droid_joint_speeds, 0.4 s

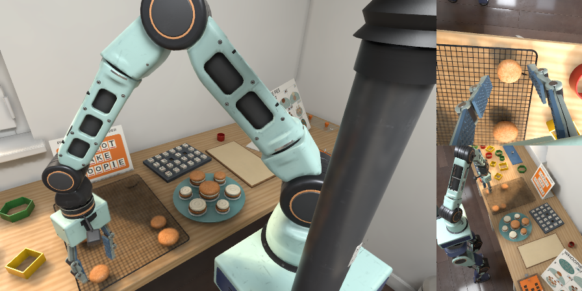R joints -37 37 14 110 -16 34 42, 336 351 68, 1 1 -100, -34 94 1, 65. Torso joints 426. Base. Camera -157 360 647, 69 -53 -50, -59 -80 3

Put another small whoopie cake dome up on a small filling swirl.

[-0.01, 0.04, -0.02, 0.00, -0.01, -0.04, 0.01, 0.53, 0.000, 0.000, 0.000, 0.000]
